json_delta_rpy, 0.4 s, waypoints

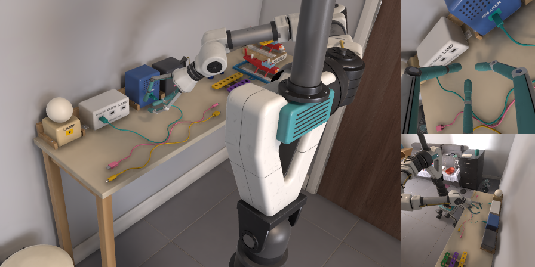R 639 -154 82, 59 37 -72, -61 -39 -69, 29, tips 0 -21 200, 18 11 200, -19 10 199. Base. Camera -318 578 831, 56 -59 -58, -68 -73 8

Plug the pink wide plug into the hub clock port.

{"arm": {"position": {"x": -53.6, "y": 88.3, "z": -1.0}, "rotation": {"roll": -1.4, "pitch": 2.5, "yaw": 28.2}, "thumb": {"thumb_x": 0.0, "thumb_y": -0.1, "thumb_z": 0.0}, "index": {"index_x": 0.4, "index_y": -0.6, "index_z": 0.1}, "middle": {"middle_x": 0.2, "middle_y": -0.2, "middle_z": 0.0}}, "base": {"forward": 0.0, "left": -0.1, "turn_left": 0.0}}
